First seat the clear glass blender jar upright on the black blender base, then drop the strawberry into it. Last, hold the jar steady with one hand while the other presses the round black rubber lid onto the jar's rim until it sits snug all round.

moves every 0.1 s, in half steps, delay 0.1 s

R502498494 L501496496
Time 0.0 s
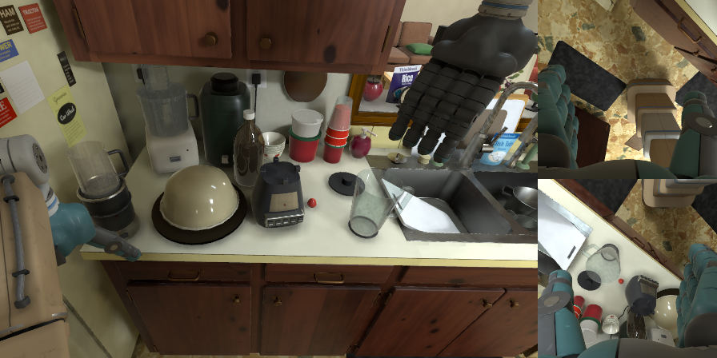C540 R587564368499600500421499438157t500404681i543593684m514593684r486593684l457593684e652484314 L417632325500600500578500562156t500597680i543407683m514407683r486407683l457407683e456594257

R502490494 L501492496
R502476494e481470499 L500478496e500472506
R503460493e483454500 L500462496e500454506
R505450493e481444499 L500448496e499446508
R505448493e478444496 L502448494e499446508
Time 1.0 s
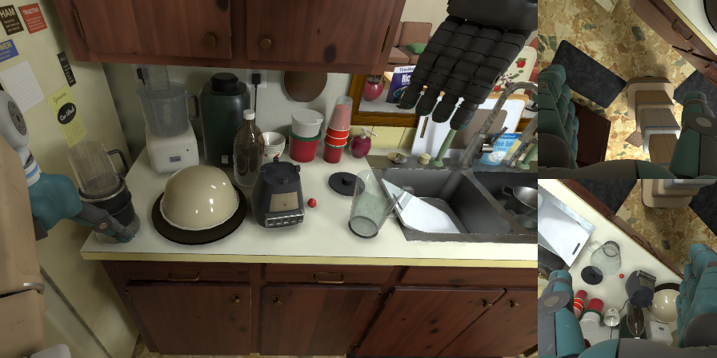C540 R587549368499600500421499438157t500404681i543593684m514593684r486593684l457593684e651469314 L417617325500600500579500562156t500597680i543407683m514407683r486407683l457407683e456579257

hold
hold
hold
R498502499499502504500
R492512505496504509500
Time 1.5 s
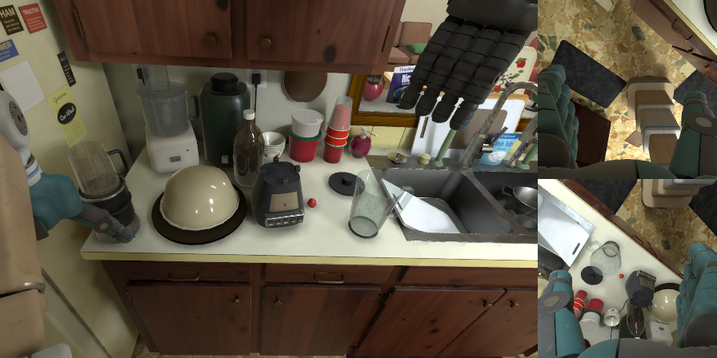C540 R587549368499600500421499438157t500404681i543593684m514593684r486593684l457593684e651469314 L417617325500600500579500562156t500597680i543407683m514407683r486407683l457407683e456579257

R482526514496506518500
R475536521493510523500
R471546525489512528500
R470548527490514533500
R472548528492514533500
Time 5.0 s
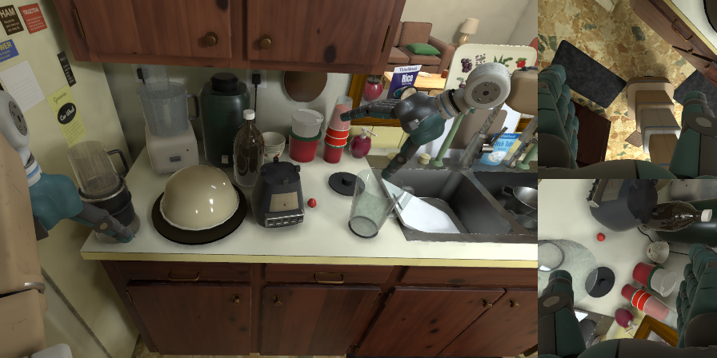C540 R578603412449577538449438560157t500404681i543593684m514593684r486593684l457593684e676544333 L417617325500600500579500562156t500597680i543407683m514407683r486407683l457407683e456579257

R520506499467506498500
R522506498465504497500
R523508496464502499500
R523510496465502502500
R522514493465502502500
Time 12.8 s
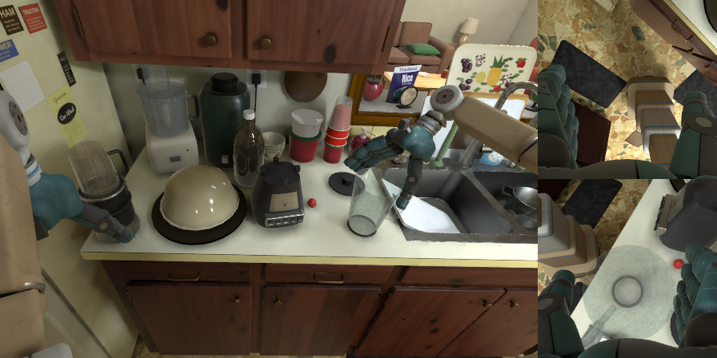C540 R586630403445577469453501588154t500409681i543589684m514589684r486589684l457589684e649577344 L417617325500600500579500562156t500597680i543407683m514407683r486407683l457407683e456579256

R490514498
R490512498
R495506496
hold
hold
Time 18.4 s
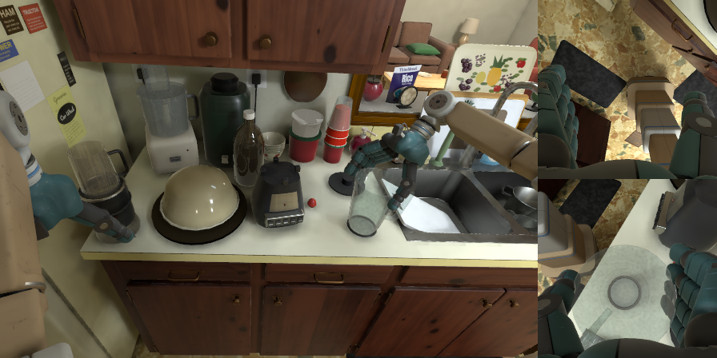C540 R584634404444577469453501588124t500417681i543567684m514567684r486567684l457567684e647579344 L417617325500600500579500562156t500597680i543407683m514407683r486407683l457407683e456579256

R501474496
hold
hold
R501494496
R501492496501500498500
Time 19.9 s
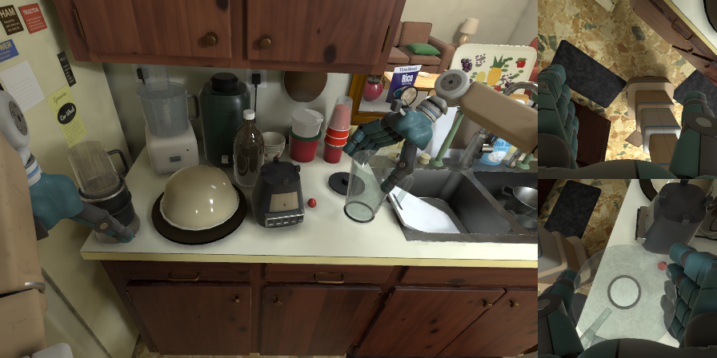C540 R578617406440578483473500596124t500417681i543567684m514567684r486567684l457567684e656571343 L417617325500600500579500562156t500597680i543407683m514407683r486407683l457407683e456579256

R465432508500536500500
R465432508502536501500
R463436507502536501500
R461438507499536502500
R459438508499536502500
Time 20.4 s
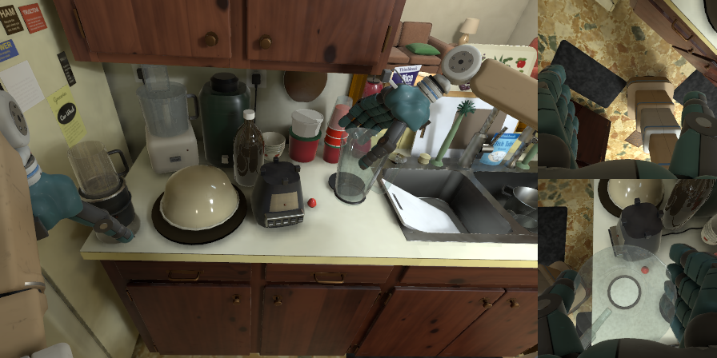C540 R567601410438579505508499600124t500417681i543567684m514567684r486567684l457567684e661563343 L417617325500600500579500562156t500597680i543407683m514407683r486407683l457407683e456579256

R459442508502536501500
R457450507502536501500
R457456507500536500500
R457460507500536500500
R457466507500534500500
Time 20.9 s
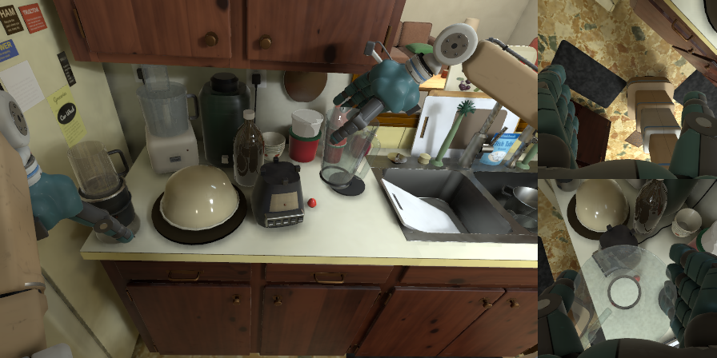C540 R555588414444578527542499591124t500417681i543567684m514567684r486567684l457567684e653565347 L417617325500600500579500562156t500597680i543407683m514407683r486407683l457407683e456579256

R455470506500534500500
R455474506500536500500
R455480506502536501500
R455484506502536501500
R457488505500536500500
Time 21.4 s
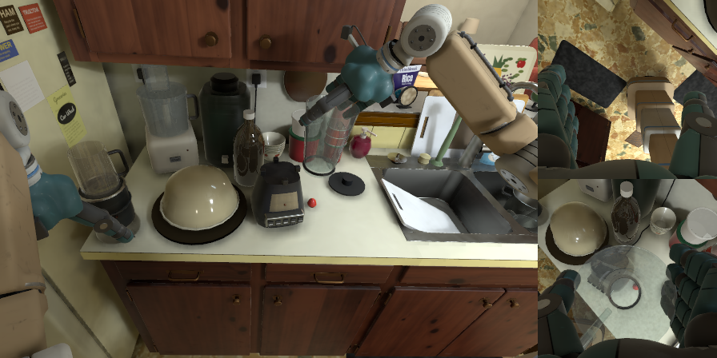C540 R542582418457578545571498571124t500417681i543567684m514567684r486567684l457567684e629577353 L417617325500600500579500562156t500597680i543407683m514407683r486407683l457407683e456579256

R457492505500536500500
R457494505500534500500
R459496506500536500500
R459498506500536500500
R460498504500536500500
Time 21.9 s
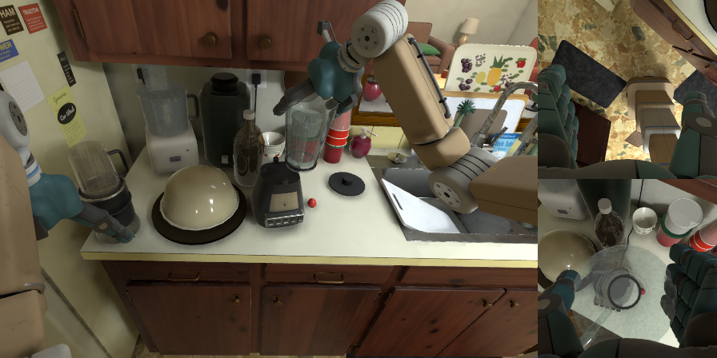C540 R530582421475578558591498542124t500417681i543567684m514567684r486567684l457567684e599585350 L417617325500600500579500562156t500597680i543407683m514407683r486407683l457407683e456579256

R462500505500538500500
R464500504500536500500
R469500503501532498500
R476498502501526498500
R485496499500516500500
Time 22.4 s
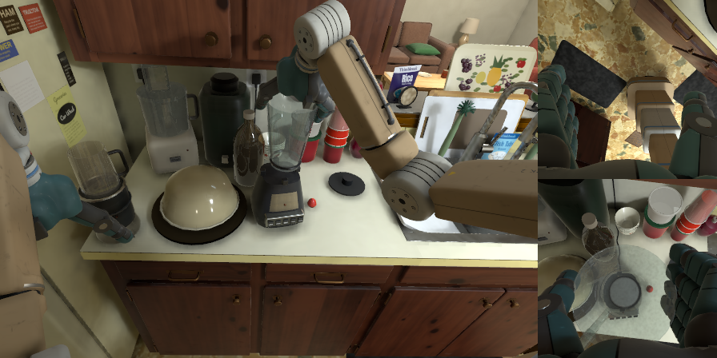C540 R520583424497578563600497509124t500417681i543567684m514567684r486567684l457567684e574584344 L417617325500600500579500562156t500597680i543407683m514407683r486407683l457407683e456579256

R494494498500508500500
R501494498
R501494496499500502500
hold
Rt500522504r500486500
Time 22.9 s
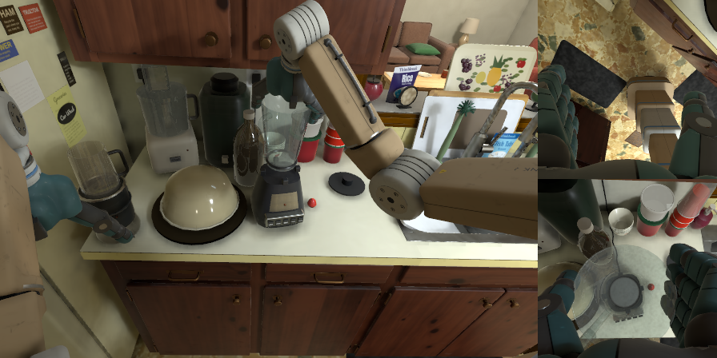C540 R518584424502578563600497500124t500417681i543567684m514567684r486567684l457567684e569582343 L417617325500600500579500562156t500597680i543407683m514407683r486407683l457407683e456579256

hold
hold
R503494497499500502500
hold
hold
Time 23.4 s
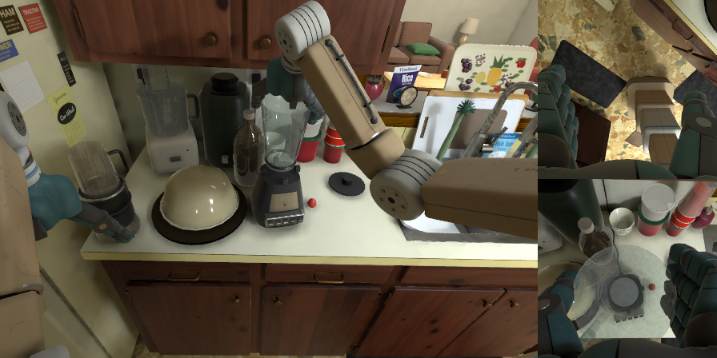C540 R518584424502578563600498500124t500417681i543566684m514566684r486567684l457566684e569583343 L417617325500600500579500562156t500597680i543407683m514407683r486407683l457407683e456579256

hold
R501496498497500501500
R502502501496500500500
R503508503496500500500
R503512503496500500500
R504516501496500500500
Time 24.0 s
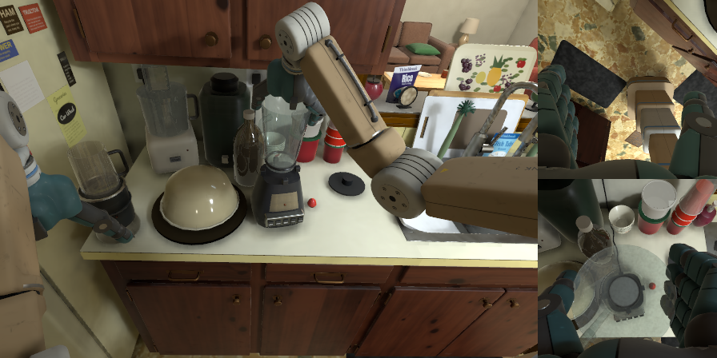C540 R518586425502579561600498500124t500417681i543566684m514566684r486566684l457566684e570582344 L417617325500600500579500562156t500597680i543407683m514407683r486407683l457407683e456579256

R503516499
R501516496
R500518494
R501522496
R502524501
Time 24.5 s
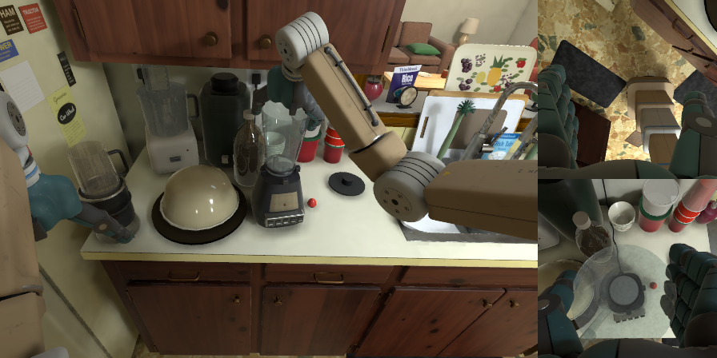C540 R518590425501579561600498500124t500417681i543566684m514566684r486566684l457566684e571584343 L417617324500600500579500562156t500597680i543407683m514407683r486407683l457407683e456579256

hold
Rt500526505m500487500r500487500
hold
hold
R506518500
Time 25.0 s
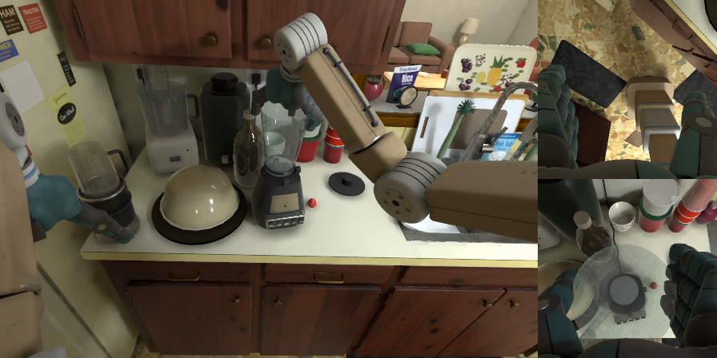C540 R517590425502579561600498500124t500417681i543566684m514566684r486566684l457566684e570583343 L417617324501600500579500562156t500597680i543407683m514407683r486407683l457407683e456578257

R507510498
R507498498
R508488495
R509484488
R507482481
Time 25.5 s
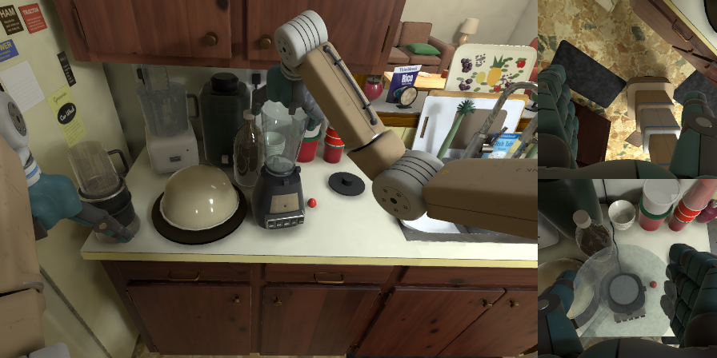C540 R518590425502580560600498500124t500417681i543566684m514566684r486566684l457566684e571583343 L417618325501600500579500562156t500597680i543407683m514407683r486407683l457407683e456579257

R503480480
R503484482
hold
hold
hold
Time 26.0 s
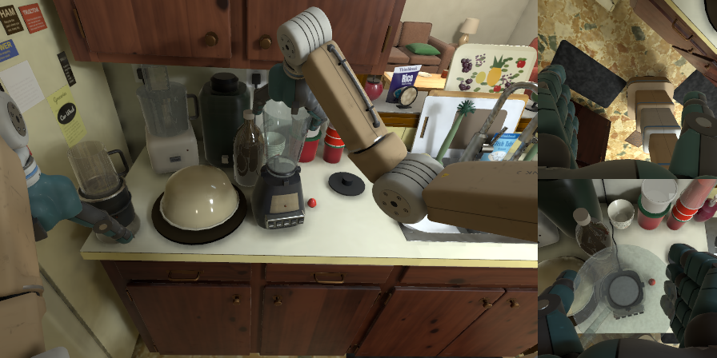C540 R519588422502580560600498500124t500417681i543566684m514566684r486566684l457566684e571584342 L417617324500600500579500562156t500597680i543407683m514407683r486407683l457407683e456579256

hold
R501494496
R503498499
R503504499
R501508496
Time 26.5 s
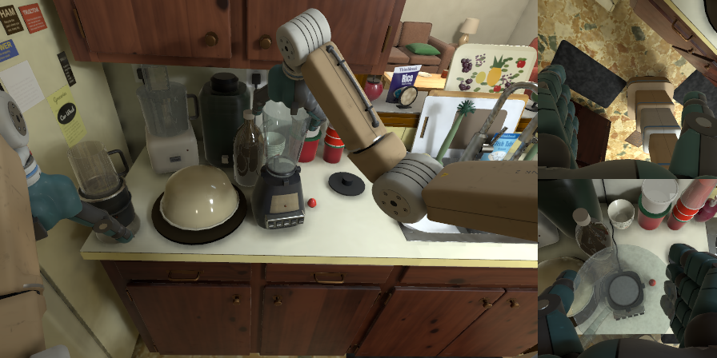C540 R519589423502580560600498500124t500417681i543566684m514566684r486566684l457566684e571584342 L417617325500600500579500562156t500597680i543407683m514407683r486407683l457407683e456579256

R500510494
R500510494
R501510496
R501508496
hold
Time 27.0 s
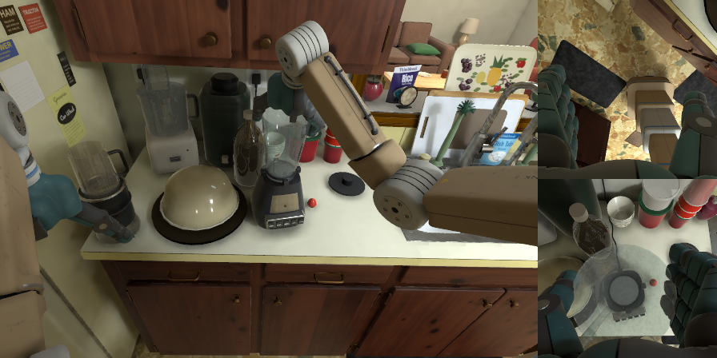C540 R519594423502580560600498500124t500417681i543566684m514566684r486566684l457566684e571587341 L417617325500600500579500562156t500597680i543407683m514407683r486407683l457407683e456579256

hold
hold
R501498496
R503500499t500519504i500490500m500490500r500490500l500490500
Rt500506502i500497500m500497500r500497500l500497500
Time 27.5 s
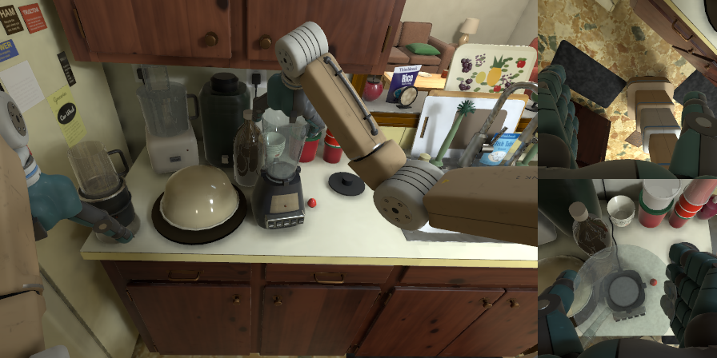C540 R518594423502580560600498500124t500417681i543566684m514566684r486566684l457566684e571587341 L417617325500600500579500562156t500597680i543407683m514407683r486407683l457407683e456579256

R504496500t500499500i500501500m500501500r500501500l500501500
Rt500499500i500501500m500501500r500501500l500501500
R503494499t500499500i500502500m500502500r500502500l500502500
R501492496t500499500i500502500m500502500r500502500l500502500
R501490496t500495501i500507500m500507500r500507500l500507500
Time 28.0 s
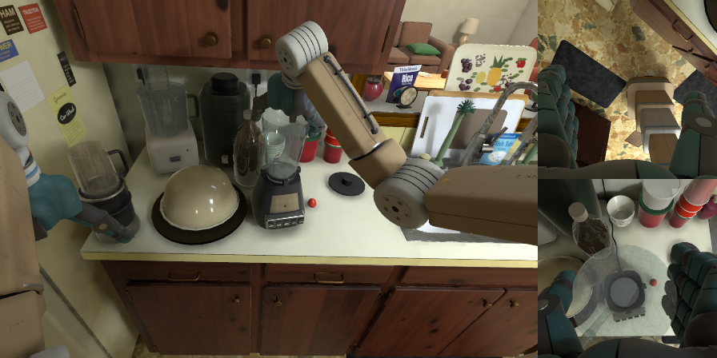C540 R518594424502580560600498500129t500414680i543569683m514569683r486569683l457569683e572586341 L417617325500600500579500562156t500597680i543407683m514407683r486407683l457407683e456579256

R502490494t500492501i500517500m500517500r500517500l500517500
R504490495i500517501m500517501r500525499l500517501
R501484496t500495500i500518500m500518500r500518500l500518500
R502474494t500497499i500511500m500511500r500509500l500511500
R503460493r500505500
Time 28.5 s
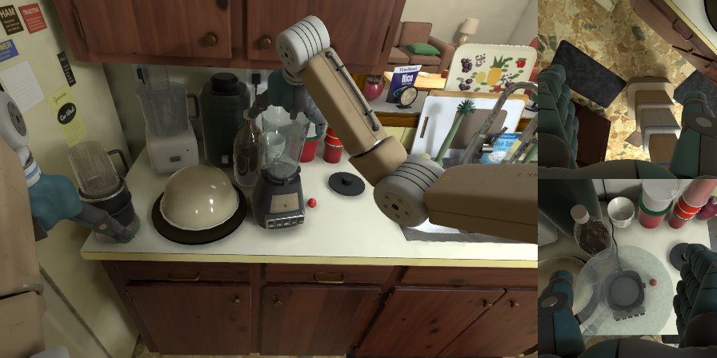C540 R518591423502580560600498500157t500405681i543590684m514590684r486590684l457590684e571585342 L417617325500600500579500562156t500597680i543407683m514407683r486407683l457407683e456579256

R502450490i500502500
R502448490t500499500
R504454491
R503470493
hold
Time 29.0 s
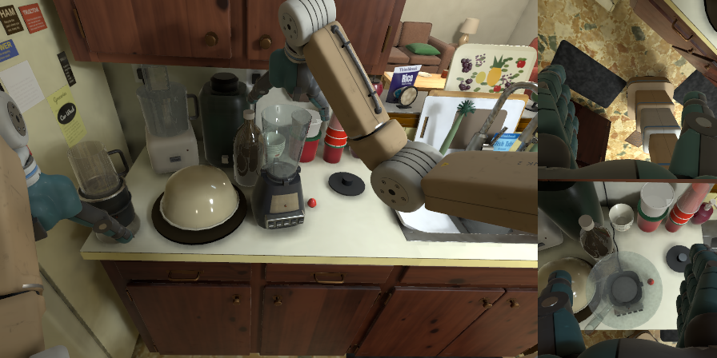C540 R519579421502580560600498500157t500404680i543594684m514594684r486594684l457594684e569580345 L417617325500600500579500562156t500597680i543407683m514407683r486407683l457407683e456579256

hold
hold
R504498495502496501500t500503500i500497500m500497500r500497500l500497500
R510498491501494503500t500508500i500491500m500491500r500491500l500491500
R521498484502488507500t500512500i500488500m500488500r500488500l500488500
R530498477505482510500t500511500i500489500m500489500r500489500l500489500
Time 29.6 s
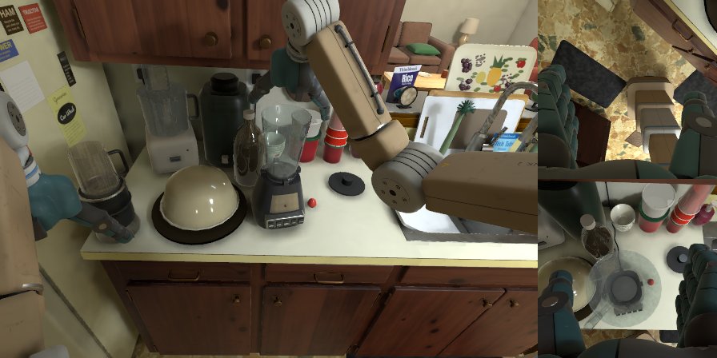C540 R519579421499580560600499503157t500406681i543590684m514590684r486590684l457590684e571580345 L417617325500600500579500562156t500597680i543407683m514407683r486407683l457407683e456579256

R542500469507478511500t500510499i500489499m500489499r500489499l500489499
R549500461508476512500t500510499i500489499m500489499r500489499l500489499
R554500452510474508500t500510499i500489499m500489499r500489499l500489499
R557504445511474504500t500510499i500488500m500488500r500488500l500488500
R560510443513474500500t500511499i500487500m500487500r500487500l500487500
